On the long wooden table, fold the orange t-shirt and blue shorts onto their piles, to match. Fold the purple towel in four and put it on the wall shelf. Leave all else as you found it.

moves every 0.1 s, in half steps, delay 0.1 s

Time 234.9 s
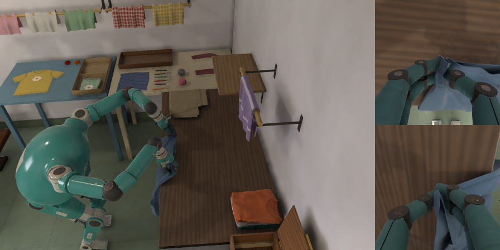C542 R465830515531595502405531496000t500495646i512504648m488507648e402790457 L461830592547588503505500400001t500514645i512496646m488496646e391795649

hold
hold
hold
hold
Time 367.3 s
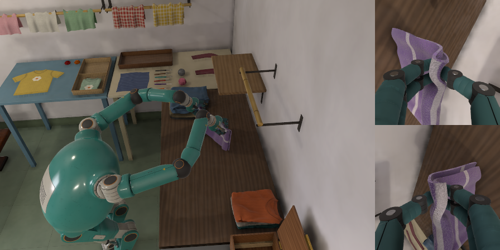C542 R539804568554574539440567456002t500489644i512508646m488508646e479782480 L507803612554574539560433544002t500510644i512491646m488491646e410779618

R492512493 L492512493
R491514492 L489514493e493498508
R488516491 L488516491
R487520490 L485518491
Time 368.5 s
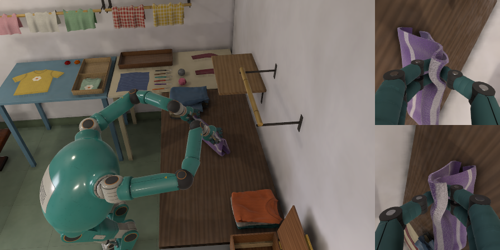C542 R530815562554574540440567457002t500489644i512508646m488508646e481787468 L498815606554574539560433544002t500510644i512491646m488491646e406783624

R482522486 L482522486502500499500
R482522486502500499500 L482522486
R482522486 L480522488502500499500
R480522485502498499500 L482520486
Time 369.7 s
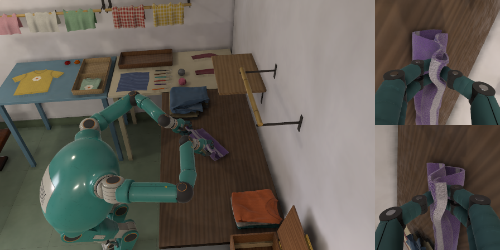C542 R517830552558570542443572459002t500489644i512508646m488508646e481794454 L485830596557570542557429541002t500510644i512491646m488491646e404790628

R482520486 L482520486500500497500
R482520486502500499500 L479522486500500497500
R479522486502500496500 L480522488503500498500
R479522486 L480520485503500498500
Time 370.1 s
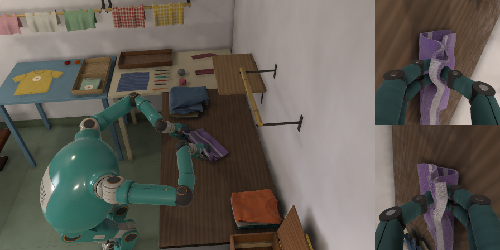C542 R513834549559569543444573460002t500489644i512508646m488508646e481796450 L481834593559569543556427540002t500510644i512491646m488491646e403793628

R480522485502500499500 L479520483
R480518485502500499500 L479520486500498497500
R479518483502500499500 L479520486
R479516483502500499500 L479518483502500499500e505504496
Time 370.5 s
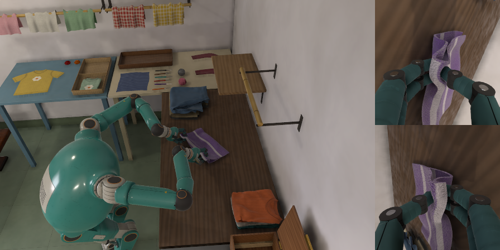C542 R509839546560567544446574461002t500489644i512508646m488508646e480798447 L477839590560567544554426540002t500510644i512491646m488491646e404796628

R478516484500500497500 L479514483503500498500
R478514484500500497500 L478510484
R479510486502500499500 L479510486
R480508485502500499500 L480508485502500499500
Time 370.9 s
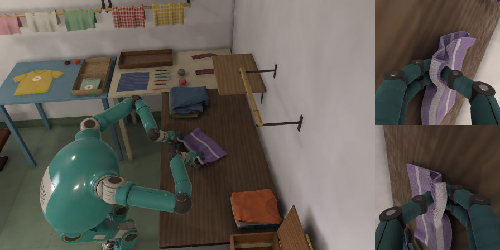C542 R505841543561566544447575461002t500489644i512508646m488508646e479799444 L473841587561566545553424539002t500510644i512491646m488491646e405796627

R482506486 L482506486
R485504487 L483506488e503496498
R487504490 L485506491m500510496e505488493
R488504491502500499500 L489502493e505484493
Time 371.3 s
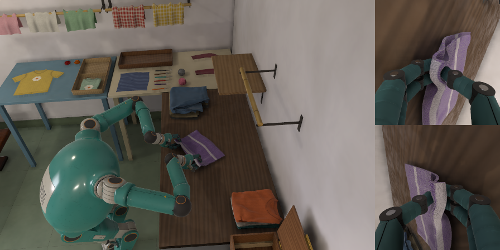C542 R500843540562565545448576462002t500489644i512508646m488508646e479800441 L468843584561565545552424538002t500510644i512492646m488491646e406796626

R491502495 L492502493e505486493
R495500497 L493502495e502492499
R498500497
L499500498
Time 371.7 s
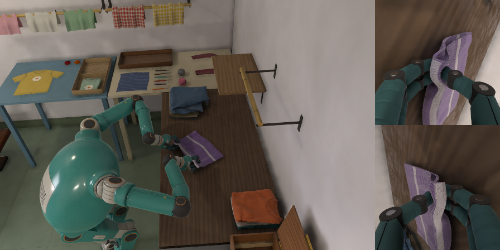C542 R499843539562564545448577463002t500489644i512508646m488508646e478800440 L467843583561565545552424538002t500511644i512492646m488491646e406794625

hold
R500500500
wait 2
R500498500t500506497i500497497m500496497 L500498500t500495497i500503497m500503498
R500496500t500492500i500510500m500510500 L501496502t500508500i500490500m500491500
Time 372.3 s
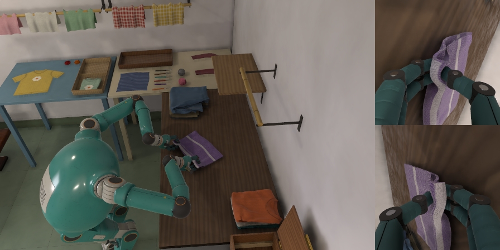C542 R499843539562564545448577462002t500489644i512508646m488509646e478800440 L467843582561565545552424538003t500511644i512491646m488491646e406794625

R500494500t500483501i500519500m500518500 L501494502t500517501i500482500m500482500
Rt500482502i500519501m500519501 Lt500519502i500481501m500482501
R501496502i500512501m500512501 L500496500t500512501i500488501m500488501
R501496502t500496500i500505500m500505500 L500494500i500495500
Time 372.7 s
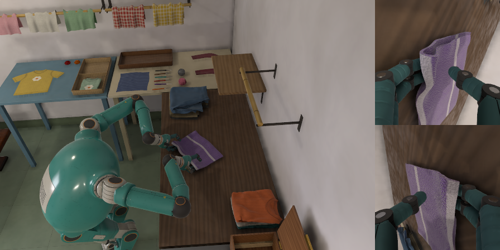C542 R499842539562564545448577462038t500472646i512526647m488527647e478800440 L467842583561565545552424538038t500528646i512473647m488473646e406794625

R500496500 L500494500t500501500i500499500m500499500
R500496500 L500496500
R500494500 L500496500
L500496500
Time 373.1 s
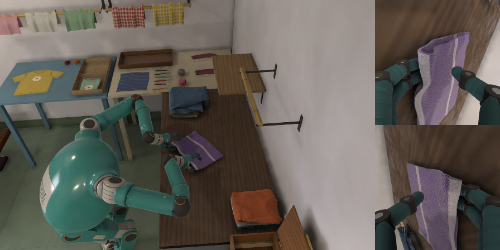C542 R499842539562564545448577462040t500471645i512528646m488528647e478799440 L467841583561565545552424538041t500530646i512472647m488472647e406793625

R500496500 L500496500
R501496502 L500496500
R500496500
R499498498 L499500498
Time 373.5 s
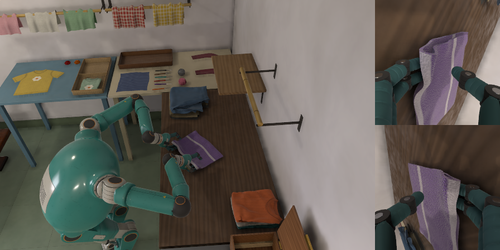C542 R499841539562564545448577462040t500471645i512528646m488528647e478799441 L467841583561565545552424538041t500530646i512472647m488472647e406793625

hold
R496500498 L496500498
L496500498
R496500498 L496500498
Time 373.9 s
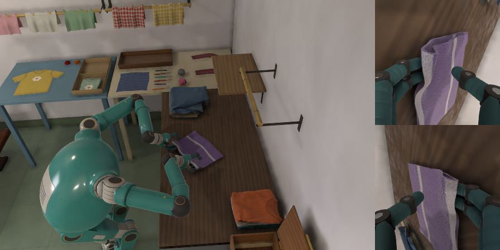C542 R498840539562564545448577463040t500471645i512528646m488528647e478799440 L466841582561565545552424538041t500530646i512472647m488472647e406793625

R495500497498500501500 L496502495
R492500493 L492500493498500501500
R486498488498500504500 L484498490498500504500e503480495
R480498485495500507500 L479496486497500505500e504466492
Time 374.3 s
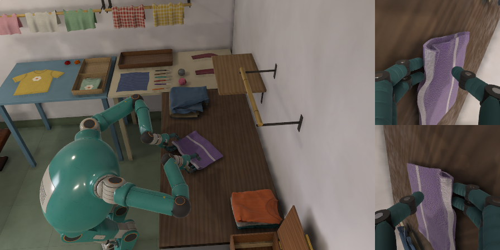C542 R497841537561565545447576462040t500471645i512528646m488528647e478798440 L465841581561566544553425539041t500530646i512472647m488472647e406793625

R482494486493500508500 L482494486495500507500e500472497
R487494490493502508500 L487494490495502509500
R493492495495504509500 L493492495493504511500
R499488498493506511500 L497488500493506511500
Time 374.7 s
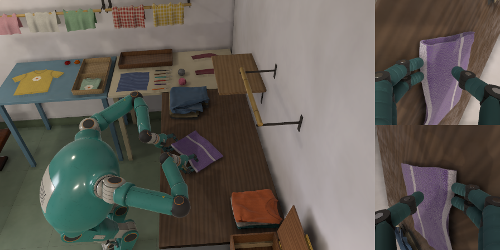C542 R493839535557571541442570459040t500471645i512528646m488528647e478795439 L461839579557571541558430541041t500530646i512472647m488472646e406787625

R501482502493506511500 L498482501493506511500
R498478501493508511500 L500478500493508511500
R500472500493508511500 L502472499493508511500
R500470500493506511500 L501468502493508511500
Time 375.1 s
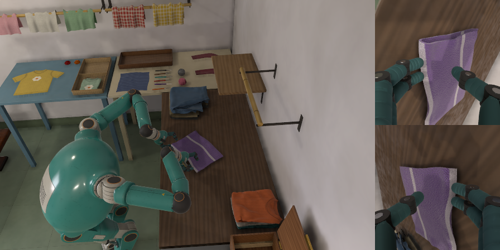C542 R493836535554577535435564459040t500471645i512528646m488528647e479793442 L461836578554577535565436541041t500530646i512472647m488472646e404785627

R501466502493506511500 L500466500493508511500
R501462502493508511500 L500464500495506509500
R501462502493506508500 L501462502495506509500
R500466500493506508500 L501464502495506509500
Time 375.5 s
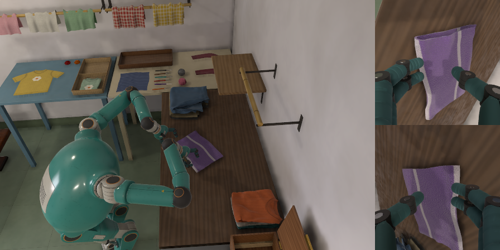C542 R493827535549583528428556460040t500471645i512528646m488528647e479788447 L461827578549583528572444540041t500530646i512472647m488472646e400780629

R500474500495504507500 L500472503
R501482502498502504500 L500484500498502504500
L500492500
hold
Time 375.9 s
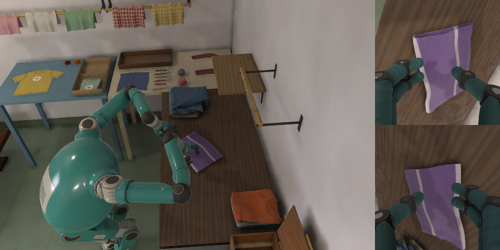C542 R493823535546585525425553460040t500471645i512528646m488528647e479785448 L461823578546585525575448540041t500530646i512472647m488472646e399778629

L500500500
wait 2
B501502498
B503506495
B506510491
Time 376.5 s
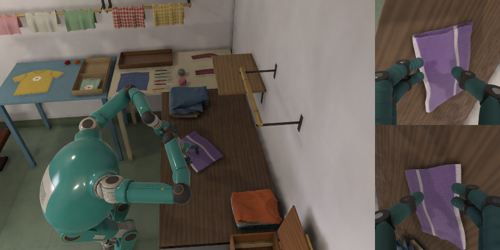C542 R493823535547585525425553461040t500471645i512528646m488528647e479785449 L461823579546585525575447540041t500530646i512472647m488472646e400778630

B508513487
B510517483
B512521479
B514524476
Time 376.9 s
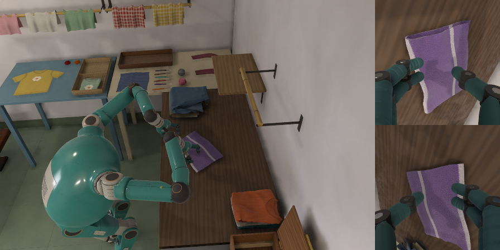C542 R495823536548585523423553464040t500471645i512528646m488528647e477785451 L465823581547585523577447536041t500530646i512472647m488472646e407778636

B516527474
B518529472
B519531469
B520533467
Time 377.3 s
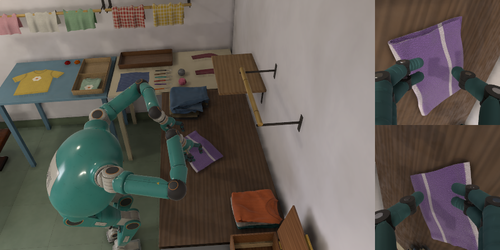C542 R498823538550585518420553471040t500471645i512528646m488528647e473786455 L473823586549585518580448529041t500530646i512472647m488472646e419778645

B522536465
B523537464
B523537463
B523537462
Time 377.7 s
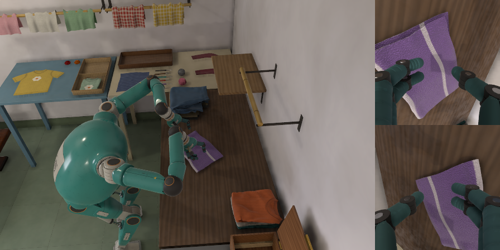C542 R502823541551585514418553479040t500471645i512528646m488528647e470785459 L481823591551585514582448522041t500530646i512472647m488472646e431778653

B523538462
B522537463
B522536465
B521535466
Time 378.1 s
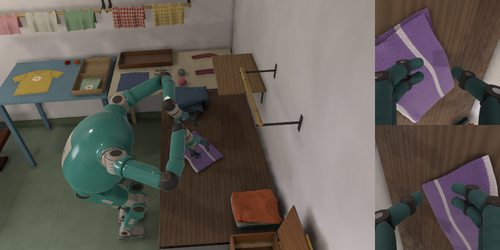C542 R508823542552585507416553489040t500471645i512528646m488528647e465785466 L493823595552585507584448511041t500530646i512472647m488472646e454778664

B520534467
B519532468
B518529471
B516526474
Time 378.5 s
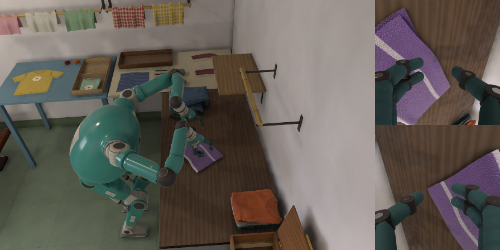C542 R512823544553585502415553497040t500471645i512528646m488528647e462785472 L503823597552585502585448503041t500530646i512472647m488472646e470778669

B514523477
B512521480
B510518483
B508514486
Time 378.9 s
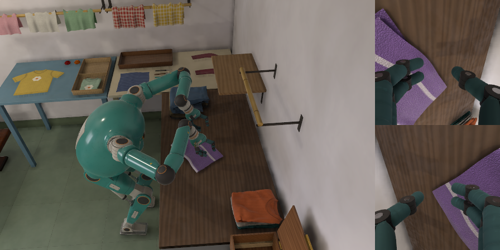C542 R515823544553585499415553502040t500471645i512528646m488528647e461785475 L508823598552585499585448498041t500530646i512472647m488472646e479778672

B506509491
B503505495
hold
hold
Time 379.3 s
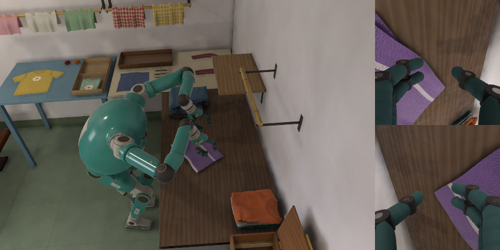C542 R516823544553585498415553504040t500471645i512528646m488528647e460785477 L511823598552585498585448496041t500530646i512472647m488472646e484778673

hold
hold
R500500500
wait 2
R498500501501502502500t500498500i500502500m500502500 L500500500501502502500t500501500i500498500m500498500
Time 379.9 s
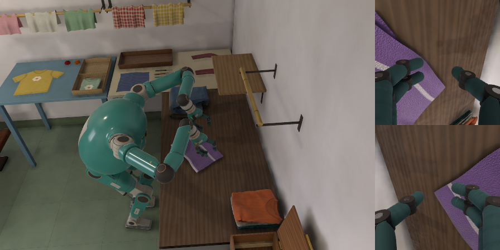C542 R516823544553585498415553504040t500471645i512528646m488528647e460785477 L511823598552585498585447496041t500530646i512472647m488472646e484778673

R495500504500504503500t500489500i500510500m500510500 L502500499500504503500t500510500i500490500m500489500
R489500506501506504500t500488500i500512500m500512500 L502500496501506504500t500512500i500488500m500488500
R483500508503510508500 L502500496503510508500
R479500512504516512500 L502500493504516512500m500495500
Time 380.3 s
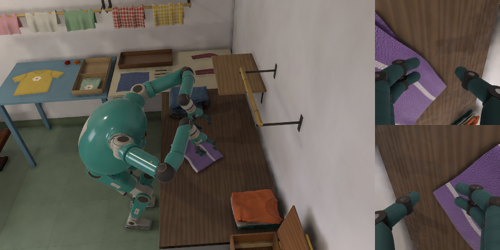C542 R514823545550586497414550508059t500461645i512537647m488537647e461785478 L511823597550587497586450492059t500539646i512463647m488463647e484778673

R475502514504518515500 L502502493504518515500
R474504515504520515500 L505504493504520515500
R471504515504520515500 L504504492505520513500
R471506515505520516500 L504506492505520513500
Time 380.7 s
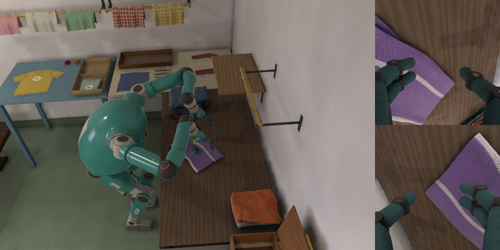C542 R508824548541591493411541522064t500459645i512540646m488540647e465785483 L512824596540591493589460478064t500541646i512460647m488460647e484779673

R471506515505522516500 L504506492505520516500
R472508517505520516500 L504508492505520516500
R474508515505520516500 L504508492504520515500
R474510515505520516500e508488514 L503508490504522515500e502506496
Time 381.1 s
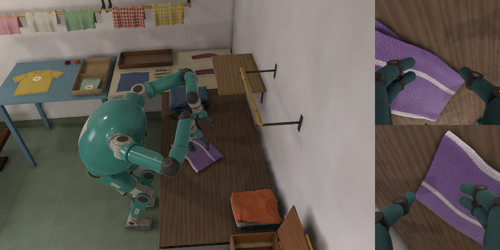C542 R502825551530595492411531535064t500459645i512540646m488540647e467785486 L512825594529595492589470465065t500541646i512460647m488460647e485780671

R474510515504520515500e504480512 L503510490505522513500
R473508514505522513500e503484510 L503510490505520513500
R473510514507522512500 L503512490505520513500
R475516514507522512500 L501516492507522512500
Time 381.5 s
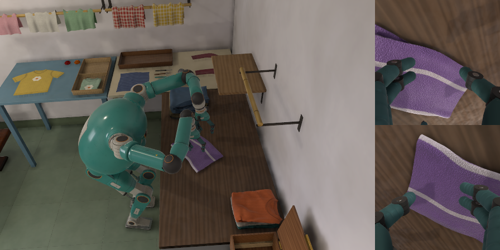C542 R496827555517598492416518552064t500459645i512540646m488540647e468782489 L512827592516598492584482449065t500541646i512460647m488460647e486781667

R474518515506522511500 L501518492507524509500
R473520514506524511500 L503520490506524508500
R473524514507524509500 L503522490506522508500
R475526514507522509500 L501526492506522508500
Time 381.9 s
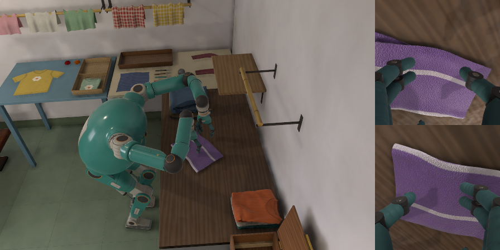C542 R490831558508600495426509566064t500459645i512540646m488540647e470785490 L512832590507600495575491434065t500541646i512460647m488460647e488784663

R477526513506520508500 L501526492506522508500
R480522510506518508500 L501522492505518506500
R483518508505514506500 L501518494504514505500
R489512506502510503500 L499514496502510503500
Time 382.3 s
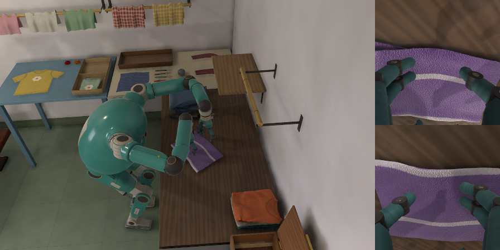C542 R485837561502600499436502577064t500459645i512540646m488540647e470788489 L513837588501600499564498424065t500541646i512460647m488460647e489786659

R494508505501506502500 L500508497501506502500
hold
R500502500
hold
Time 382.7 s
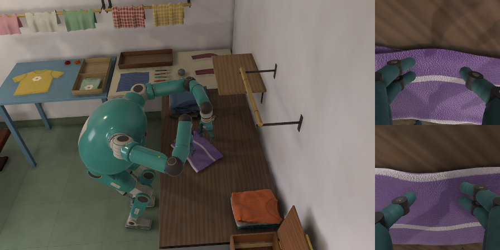C542 R484838561500600500439500579064t500459645i512540646m488540647e470789490 L513838588500600500561500421065t500541646i512460647m488460647e489787658

hold
R502506499501500502500 L500508497501500502500
R500512497 L499516496
R502518496 L501522494
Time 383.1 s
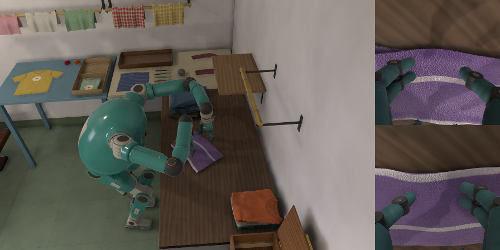C542 R484840561500600500439500579064t500459645i512540646m488540647e470790489 L512840588499600500561501421065t500541646i512460647m488460647e489788657

R503520498501500502500 L501524494503500500500
R502520499 L501522494
R500516497 L501518494
R502508499 L500510497
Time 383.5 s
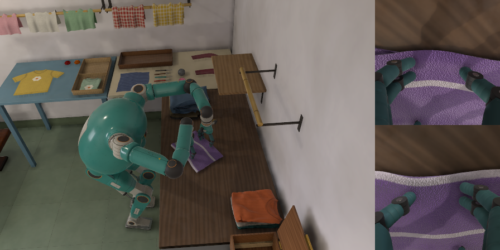C542 R484844561499600501439499579064t500459645i512540646m488540647e469792488 L513844586499600502561502421065t500541646i512460647m488460647e489790655

hold
R500500500 L500500500
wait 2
R500504500 L500504500
R500506500 L500506500
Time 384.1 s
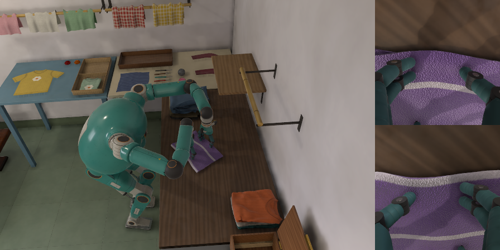C542 R484844560499600501439499579064t500459645i512540646m488540647e469792488 L513845586499600502561502421065t500541646i512460647m488460647e490791655

R498506501 L500508500
R498506501 L500506500
R500506500 L500508500
R500506500 L500508500
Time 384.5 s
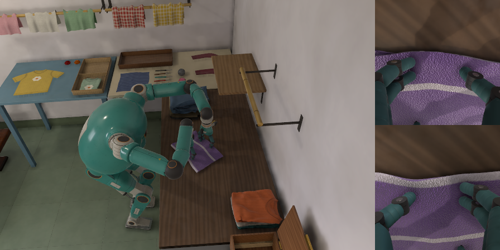C542 R484845561499600501439499579064t500459645i512540646m488540647e469793488 L513846586499600501561502421065t500541646i512460647m488460647e490791655

R500508500
L500506500
Rm500501500
L500508500
Li500499500
Rt500500501i500501501
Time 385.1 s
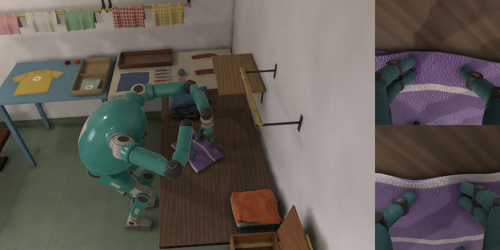C542 R484846561499600501439499579064t500459646i512540647m488540646e469793488 L513847586499600501561501421065t500541645i512460646m488459646e490791655

hold
Rm500502501
Rt500504500i500496500m500496500 Lt500496500i500504500m500504500
Rt500505500i500495500m500495500 Lt500495500i500505500m500505500
Rm500495500
Rt500505500i500495500m500495500 Lt500495500i500505500m500505500
Rt500505500i500495500m500495500 Lt500495500i500505500m500505500
Rt500505500i500495500m500495500 Lt500495500i500505500m500505500
Rt500506500i500495500m500495500 Lt500495500i500505500m500505500
Ri500495500m500495500 Lt500495500i500505500m500505500
